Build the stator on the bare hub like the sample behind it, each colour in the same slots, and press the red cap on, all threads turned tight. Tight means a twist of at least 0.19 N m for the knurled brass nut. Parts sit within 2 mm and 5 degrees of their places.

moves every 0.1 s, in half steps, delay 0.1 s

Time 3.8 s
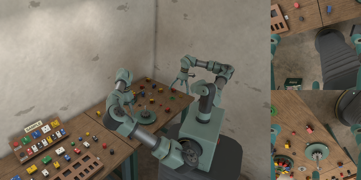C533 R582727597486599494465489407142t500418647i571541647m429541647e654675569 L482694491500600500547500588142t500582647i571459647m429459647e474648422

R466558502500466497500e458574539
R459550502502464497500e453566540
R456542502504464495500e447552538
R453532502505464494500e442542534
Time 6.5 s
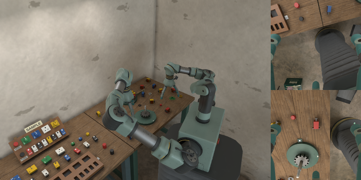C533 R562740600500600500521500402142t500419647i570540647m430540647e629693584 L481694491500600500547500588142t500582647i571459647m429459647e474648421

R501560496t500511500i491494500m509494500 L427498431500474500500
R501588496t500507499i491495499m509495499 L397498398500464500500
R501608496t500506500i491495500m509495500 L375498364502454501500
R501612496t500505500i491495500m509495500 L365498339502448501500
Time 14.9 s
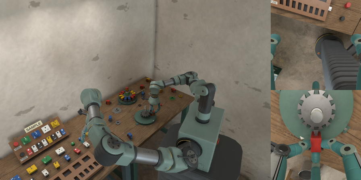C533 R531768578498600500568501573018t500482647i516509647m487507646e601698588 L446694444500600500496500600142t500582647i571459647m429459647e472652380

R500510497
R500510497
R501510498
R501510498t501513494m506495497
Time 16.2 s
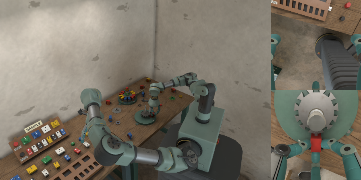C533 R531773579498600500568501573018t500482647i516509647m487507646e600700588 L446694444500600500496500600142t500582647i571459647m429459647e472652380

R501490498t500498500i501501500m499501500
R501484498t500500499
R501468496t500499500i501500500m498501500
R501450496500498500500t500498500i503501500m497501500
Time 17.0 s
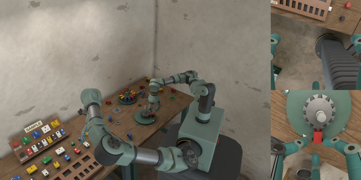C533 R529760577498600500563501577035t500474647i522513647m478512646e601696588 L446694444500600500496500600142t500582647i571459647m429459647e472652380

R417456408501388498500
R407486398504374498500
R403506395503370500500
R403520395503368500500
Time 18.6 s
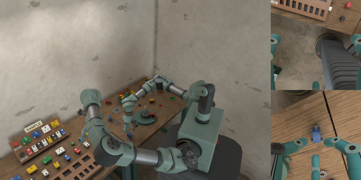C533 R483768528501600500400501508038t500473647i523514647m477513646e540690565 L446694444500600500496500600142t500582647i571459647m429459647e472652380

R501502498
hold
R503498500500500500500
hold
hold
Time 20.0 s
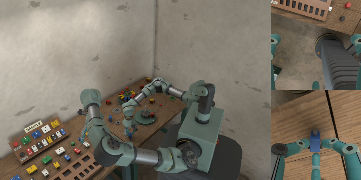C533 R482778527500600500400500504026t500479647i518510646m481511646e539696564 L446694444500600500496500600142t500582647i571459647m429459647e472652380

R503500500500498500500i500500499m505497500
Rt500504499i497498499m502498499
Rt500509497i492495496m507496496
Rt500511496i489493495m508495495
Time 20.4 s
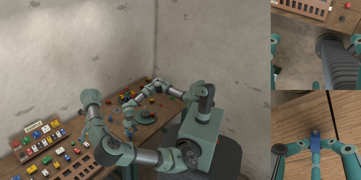C533 R483778527500600500400500503022t500479647i516510647m485509647e539696564 L446694444500600500496500600142t500582647i571459647m429459647e472652380

hold
Rt500508497
Ri491493495m508496496
hold
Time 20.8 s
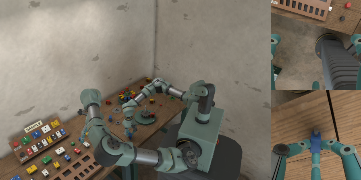C533 R483778527500600500400500503019t500481647i514510646m486508646e539696564 L446694444500600500496500600142t500582647i571459647m429459647e472652380

hold
hold
R505498504
hold
hold
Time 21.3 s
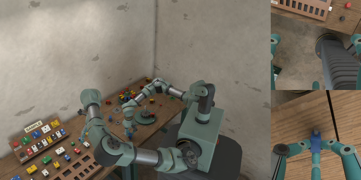C533 R483778528500600500400500503019t500481647i514510646m486508646e539696564 L446694444500600500496500600142t500582647i571459647m429459647e472652380

hold
hold
R504480501500504500500
R508462506500514500500t500509496i490492494
R520448517500544500500m509496496
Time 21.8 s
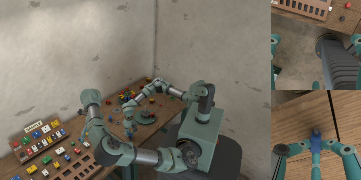C533 R483778528500600500400500503019t500481647i514510646m486508646e539696564 L446694444500600500496500600142t500582647i571459647m429459647e472652380

R533444532500580500500t500510496i490491494e539486532 Le497500508
R547452548500614500500i489491494
R554460555499636502500t500511495i488490493m510495495
R559470562500646500500t500512495m511495495
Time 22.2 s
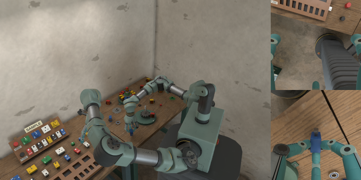C533 R486771531500600500406500535019t500481647i514510646m487508646e544693568 L446694444500600500496500600142t500582647i571459647m429459647e472652380

R561476563500652500500
R561480563500654500500i487490492
R562482561500656500500
R562484561500654500500
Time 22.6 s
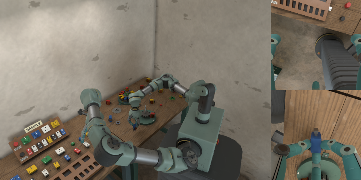C533 R495767541500600500458500591018t500481647i514510646m487509646e555694576 L446694444500600500496500600142t500582647i571459647m429459647e472652380

R560484560500654500500
R561486563500654500500
R562488561500654500500e571528525
R561488563500654500500
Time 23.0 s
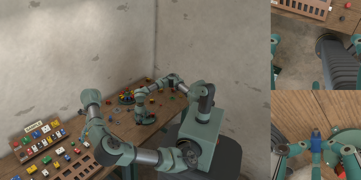C533 R504765550500600500537500593018t500481647i514510646m487509646e567697581 L446694444500600500496500600142t500582647i571459647m429459647e472652380

R560490560501652498500
R555492556501642498500
R550494550501630498500
R542500541500610500500
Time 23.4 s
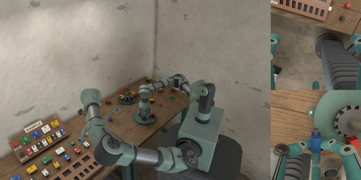C533 R513764560500600500592500539018t500481647i514510646m487509646e579701585 L446694444500600500496500600142t500582647i571459647m429459647e472651380

R535504534502590501500
R525512524502564501500
R516516515502540501500
R510514507500522500500
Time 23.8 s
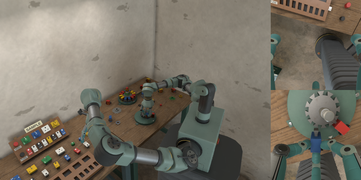C533 R518764566500600500599500487018t500481647i514510646m487509646e586703586 L446694444500600500496500600142t500582647i571459647m429459647e472652380

hold
hold
hold
Ri487489492m509496495
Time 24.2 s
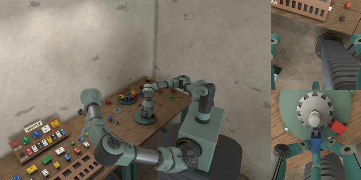C533 R519767567500600500597500477018t500481647i514510646m487509646e587705586 L446694444500600500496500600142t500582647i571459647m429459647e472652380

hold
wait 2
R500496497
hold
hold
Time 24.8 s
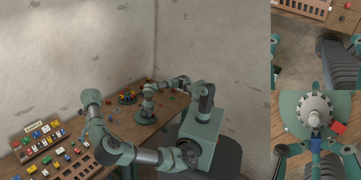C533 R519767567500600500597500477018t500481647i514510646m487509645e587705586 L446694444500600500496500600142t500582647i571459647m429459647e472651380

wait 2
R501500496500498500500
R500504493500496500500
R500508493
R501510496
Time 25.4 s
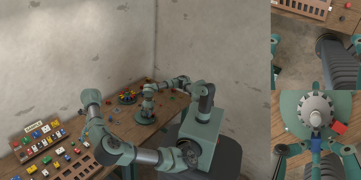C533 R519767567500600500598500478018t500481647i514510646m487509645e587705586 L446694444500600500496500600142t500582647i571459647m429459647e472651380

R501510498
R503510500
R503510500
R501510498
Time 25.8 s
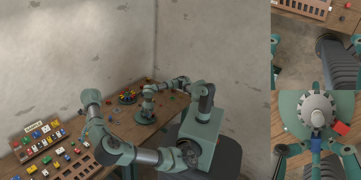C533 R519769567500600500598500479018t500482647i514510646m487509645e587706586 L446694444500600500496500600142t500582647i571459647m429459647e472652380

R501510498
R501510498t500512494m508496496
R501510498
R501510498
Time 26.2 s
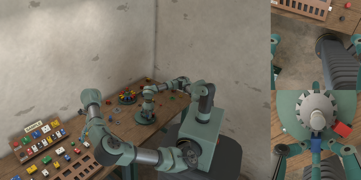C533 R519771567500600500598500479018t500482646i514510646m487509645e587707586 L446694444500600500496500600142t500582647i571459647m429459647e472652380

hold
hold
hold
hold
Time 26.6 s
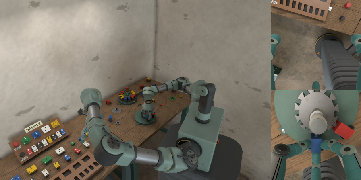C533 R519773567500600500598500479018t500482646i514510646m487509646e587708586 L446694444500600500496500600142t500582647i571459647m429459647e472652380

Rt500509496i490491494m507497497
R501494498t500503499i497497498m502499499
R501492498t500499500i501500500m499500500
R501486498
R501474498t500499500i501500500m499501500
R501458498t500498500i502501500m497502500
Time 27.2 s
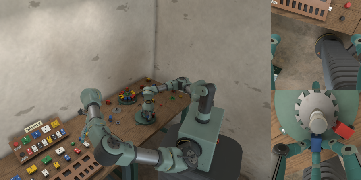C533 R519772567500600500598500479022t500480647i516511647m486509646e587708586 L446694444500600500496500600142t500582647i571459647m429459647e472652380

R500430503t500494500i506503500m493504500
R497402510t500494500i506503500m493504501
R484386535i505502500m494503501
R472384561
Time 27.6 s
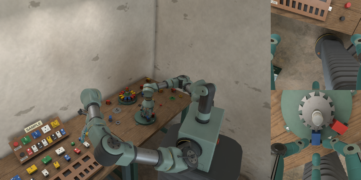C533 R519764567500600500598500479032t500475647i520513646m480512646e587703587 L446694444500600500496500600142t500582647i571459647m429459647e472652380

R459404584i502500500m498500500
R458428593
R459454589
R465472576
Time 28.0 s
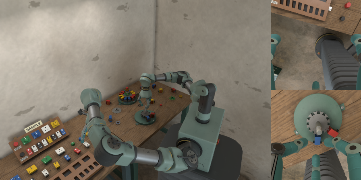C533 R513749578500600500598500479037t500473647i523514647m477513646e583694586 L446694444500600500496500600142t500582647i571459647m429459647e472652380

R476490555
R486500535
R494504518
hold
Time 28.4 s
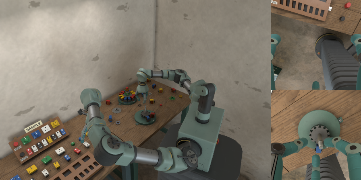C533 R509746588500600499598500479038t500473647i523514647m477513646e579692585 L446694444500600500496500600142t500582647i571459647m429459647e472652380

hold
hold
hold
B500498503
B502492512
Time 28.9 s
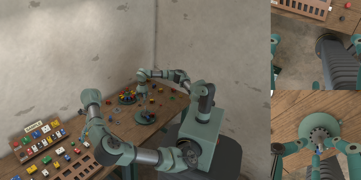C533 R508747590500600500598500479038t500473647i523514647m477513646e579692585 L446694444500600500496500600142t500582647i571459647m429459647e472651380

B504483526
R502500501 B506473540
B508465552
B511458563
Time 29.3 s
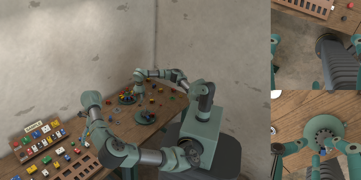C533 R500746589500600500599500485038t500473647i523514647m477513646e571692590 L447695440500600501490499599142t500582647i571459647m429459647e478652379

B513453571
B514449577
R501498498 B515448580
B515448581
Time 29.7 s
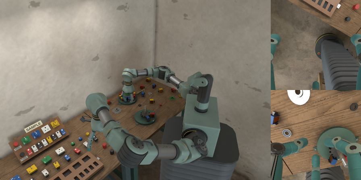C533 R478747590500600500600500504038t500473647i523514647m477513646e547692604 L455694434500600500471500596142t500582647i571459647m429459647e496652379

B514449578
B513452573
B511457565
B509464555
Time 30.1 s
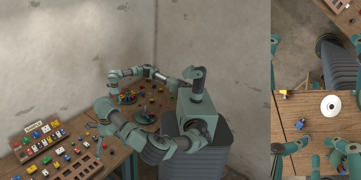C533 R452747584500600500596500526038t500473647i523514647m477513646e517692613 L464694427500600500451500587142t500582647i571459647m429459647e517652382

B507471544
B505480531
B502489517
hold
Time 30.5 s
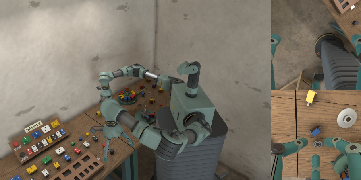C533 R438747578500600500592500539038t500473647i523514647m477513646e498692615 L470694424500600500440500580142t500582647i571459647m429459647e529652386

hold
hold
hold
hold
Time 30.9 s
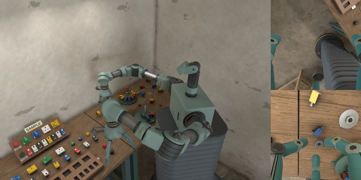C533 R437746577500600500592500540038t500473647i523514647m477513646e497692615 L471694422500600501439499579142t500582647i571459647m429459647e530652386

R502480504
R508460509500506500500 L503498500
R525442534500524500500
R545442566500544500500
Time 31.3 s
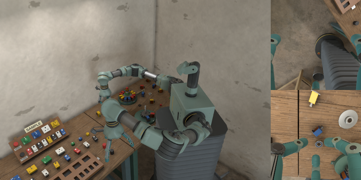C533 R437745578500600500592500539038t500473647i523514647m477513646e497691615 L470694423500600500439500579142t500582647i571459647m429459647e529652386

R566458602500566500500
R581478625500582500500
R587498640500590500500
R589508644500594500500
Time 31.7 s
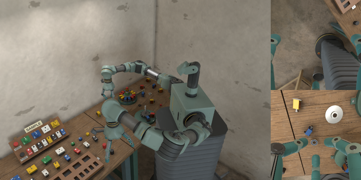C533 R445738590500600500599500512038t500473647i523514647m477513646e506689624 L471694423500600501439500579142t500582647i571459647m429459647e529652386

R591514645500594500500
R592516644500596500500
R592518644501594498500
R592520644501594498500
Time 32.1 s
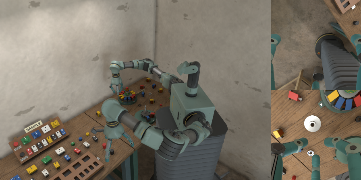C533 R458740613500600500593500463038t500473647i523514647m477513646e524692637 L471694423500600500439500579142t500582647i571459647m429459647e529652386

R591522643501594498500
R591524643500594500500
R591526643500594500500
R591526643500594500500
